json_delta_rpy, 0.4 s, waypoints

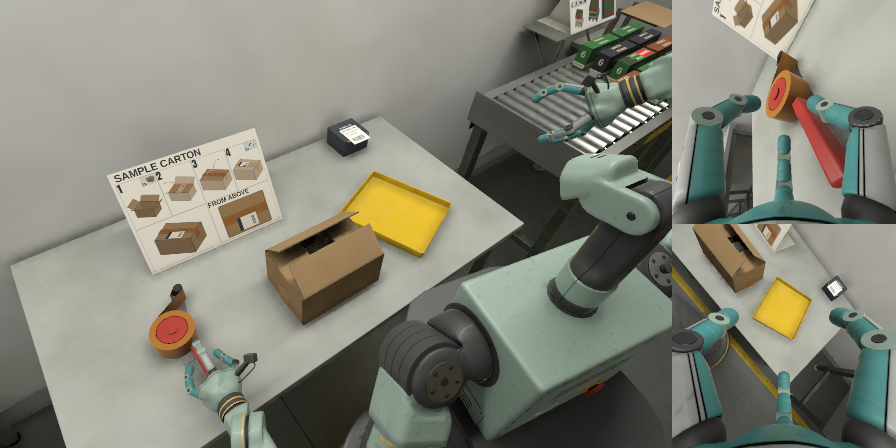R 403 -327 489, 51 50 -70, 65 -76 -6, 111, tips 0 -63 146, 55 32 147, -55 32 147. L 357 525 82, 94 23 -26, 8 -87 -49, 60, tips 0 38 146, 33 -19 146, -33 -19 146. Base. Camera -126 462 1015, 60 -31 -74, -40 -91 6

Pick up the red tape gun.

{"right": {"position": {"x": -0.4, "y": -0.4, "z": 0.0}, "rotation": {"roll": 0.8, "pitch": 0.1, "yaw": 0.0}, "thumb": {"thumb_x": 0.0, "thumb_y": 0.2, "thumb_z": 0.0}, "index": {"index_x": 0.3, "index_y": 0.0, "index_z": -0.1}, "middle": {"middle_x": 0.2, "middle_y": -0.3, "middle_z": 0.0}}, "left": {"position": {"x": 13.2, "y": 3.7, "z": -45.0}, "rotation": {"roll": 0.2, "pitch": -0.1, "yaw": 0.2}, "thumb": {"thumb_x": 0.0, "thumb_y": 0.2, "thumb_z": 0.0}, "index": {"index_x": -0.1, "index_y": 0.4, "index_z": 0.0}, "middle": {"middle_x": -0.3, "middle_y": 0.1, "middle_z": 0.0}}, "base": {"forward": 0.0, "left": -0.1, "turn_left": 0.0}}
